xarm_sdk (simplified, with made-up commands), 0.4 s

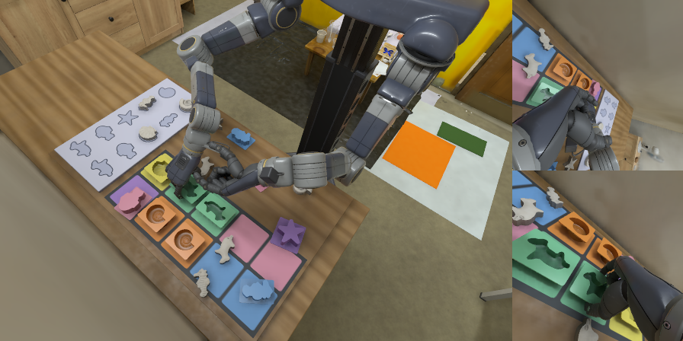R 598 -131 29, 0 0 -100, 100 1 0, 34, tips 16 12 124, 15 78 125, 7 45 63, -10 43 55, -22 42 51. L 589 -37 254, 0 -100 -1, -71 -1 71, 45, tips 15 -5 124, 15 -88 126, 6 -43 74, -10 -41 66, -21 -39 59. Base. Camera 812 249 783, -45 -30 -84, -63 78 6
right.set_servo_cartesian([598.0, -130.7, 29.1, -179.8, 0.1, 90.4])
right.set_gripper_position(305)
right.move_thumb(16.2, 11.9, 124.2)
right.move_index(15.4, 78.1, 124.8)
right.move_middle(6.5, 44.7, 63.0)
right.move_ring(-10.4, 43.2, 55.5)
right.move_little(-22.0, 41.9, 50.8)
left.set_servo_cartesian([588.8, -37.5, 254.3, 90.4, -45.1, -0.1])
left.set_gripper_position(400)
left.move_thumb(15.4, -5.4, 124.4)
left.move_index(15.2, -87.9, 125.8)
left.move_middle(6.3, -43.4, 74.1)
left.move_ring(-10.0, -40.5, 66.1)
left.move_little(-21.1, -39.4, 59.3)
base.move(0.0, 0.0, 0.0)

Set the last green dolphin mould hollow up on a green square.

right.set_servo_cartesian([598.0, -130.4, 27.5, -179.8, 0.1, 90.4])
right.set_gripper_position(359)
right.move_thumb(15.9, 7.4, 124.3)
right.move_index(15.2, 82.7, 125.0)
right.move_middle(6.5, 44.7, 62.9)
right.move_ring(-10.7, 43.5, 55.3)
right.move_little(-21.5, 41.9, 50.7)
left.set_gripper_position(403)
left.move_thumb(15.4, -4.8, 124.4)
left.move_index(15.3, -88.1, 125.8)
left.move_middle(6.3, -43.4, 74.2)
left.move_ring(-10.1, -40.5, 66.3)
left.move_little(-21.7, -39.4, 58.9)
